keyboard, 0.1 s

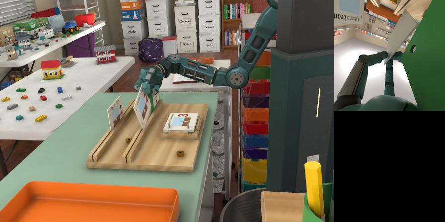R -114 413 1196, -20 5 -98, 96 -18 -20, 3, tips 0 -13 153, 7 4 152, -8 4 153. Base. Camera 1340, -3 39 92, 100 8 0

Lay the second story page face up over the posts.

> a2 r15 x3 thumb 0 4 -2 index -5 -2 -4 middle 5 -3 -4
